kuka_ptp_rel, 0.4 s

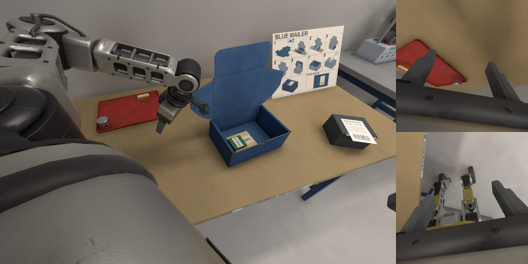R joints 102 44 -78 125 109 -102 84, 321 -139 312, -1 0 -100, -1 -100 0, 91. L joints 87 76 -105 123 70 -100 -23, 311 395 135, -13 41 -90, -95 -31 0, 80. Torso joints 472. Base. Head 43 49. Camera 97 53 522, 48 45 -75, 68 -73 0

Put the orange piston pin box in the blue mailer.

L: PTP_REL {A1 -1.20, A2 8.52, A3 0.85, A4 -10.32, A5 -7.95, A6 10.91, A7 -29.21}
